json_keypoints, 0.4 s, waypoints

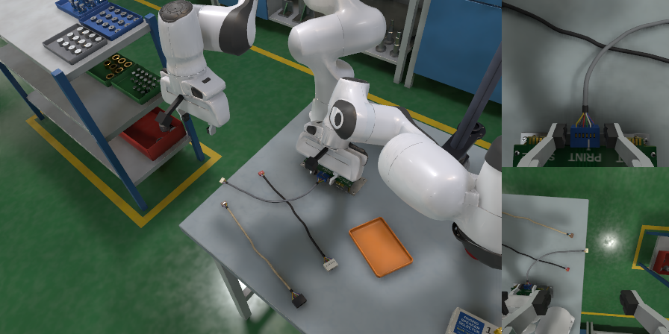R 472 -465 269, 14 5 -99, 13 -99 -3, 80. L 263 -233 43, 47 4 -88, 8 -100 0, 42. Camera 783 178 912, -36 -52 -77, -72 68 -13
{"right": {"points": [454.6, -470.1, 387.6, 464.9, -415.1, 270.3, 478.3, -514.1, 267.6]}, "left": {"points": [207.4, -237.5, 148.6, 265.7, -264.0, 42.5, 260.8, -201.8, 42.6]}}

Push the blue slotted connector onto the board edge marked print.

{"right": {"points": [454.5, -470.2, 387.6, 464.9, -415.2, 270.3, 478.2, -514.2, 267.6]}, "left": {"points": [209.2, -236.9, 188.9, 267.6, -263.3, 82.8, 262.7, -201.1, 83.0]}}
